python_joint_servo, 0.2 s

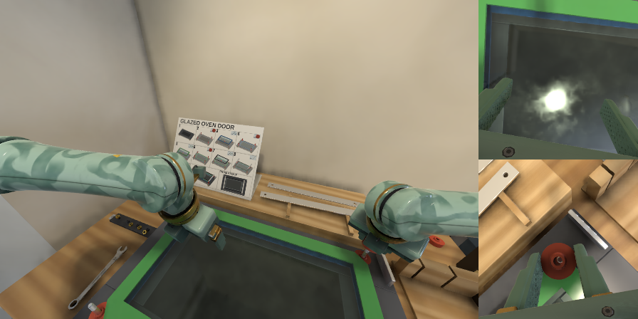R joints 126 63 -121 135 103 -111 160, 440 -336 157, 30 -37 -88, -79 -62 0, 36. L joints 119 36 -101 127 112 -88 90, 440 90 188, 25 -13 -96, -46 -89 0, 100. Torso joints 246. Base. Head 0 30. Camera 197 0 535, 87 0 -50, 0 -100 0
right.servo_j([2.207, 1.098, -2.113, 2.355, 1.806, -1.944, 2.786])
right.gripper.move(0.036)
left.servo_j([2.077, 0.625, -1.766, 2.214, 1.946, -1.532, 1.573])
left.gripper.move(0.100)
torso.move(0.246)
base.move(0.000, 0.000, 0.000)
head.move(0.002, 0.523)

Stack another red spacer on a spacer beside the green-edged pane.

right.servo_j([2.165, 1.096, -2.121, 2.352, 1.750, -1.919, 2.791])
right.gripper.move(0.031)
left.servo_j([2.077, 0.625, -1.766, 2.213, 1.946, -1.532, 1.573])
